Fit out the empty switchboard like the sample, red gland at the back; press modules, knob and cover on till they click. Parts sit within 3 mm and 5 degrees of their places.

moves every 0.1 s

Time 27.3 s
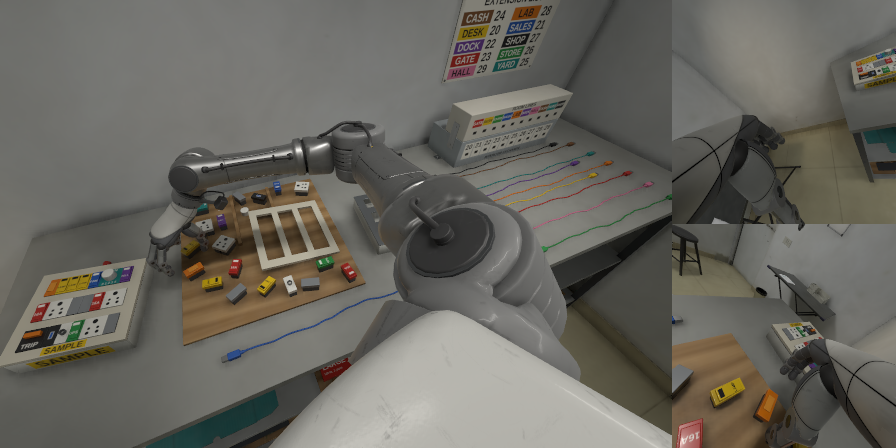C546 R407642357500600500428500431074t511506634i526596636m507597635r489543571e509578374 L343585172500600500580500440104t509510633i525388635m506387635r489387631e430493118 E448546

hold
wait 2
R501509500501501500500t501505500i500498500m500496500
R501519499501502500500t501508500i500494499m500493500
R501523498500502500500t502510501i500491500m500490500
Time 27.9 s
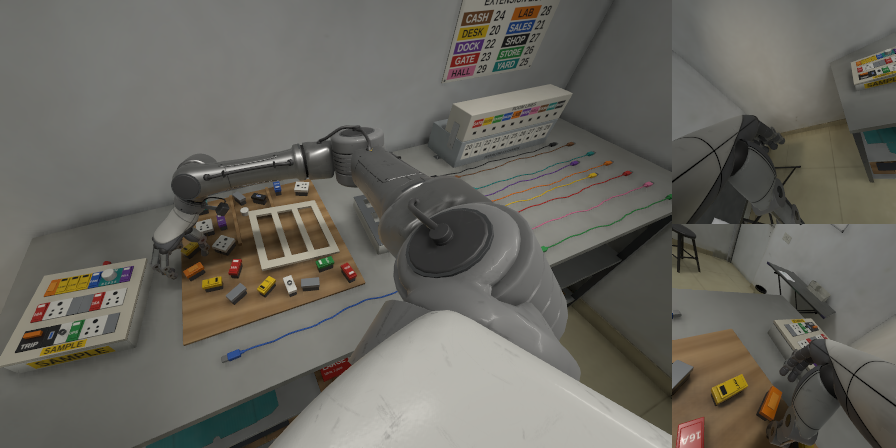C546 R406647357500600501427500432064t512512634i526592635m507591635r489543571e509580373 L343585172500600500580500440104t509510633i525388635m506387635r489387631e430493118 E448546

R501520500t502511500i500490500m500490500
R501514500500501500500t502510500i500490500m500489500
R501508499t501508500i500489500m500494500
R502503500t500502500i500495500m500495500
